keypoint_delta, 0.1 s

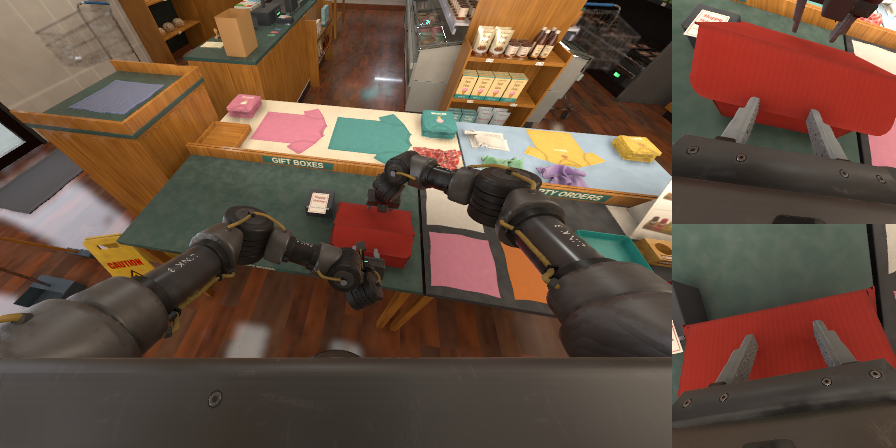R 169 664 555, 7 92 39, 99 0 -16, 70. L 95 653 356, 14 55 83, 99 0 -16, 60. Base. Head 0 54. Camera 1631, 0 81 58, 100 0 0

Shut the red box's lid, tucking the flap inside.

R506500498500500501500501500 L504501500506499498497498501 B500500500 E500500
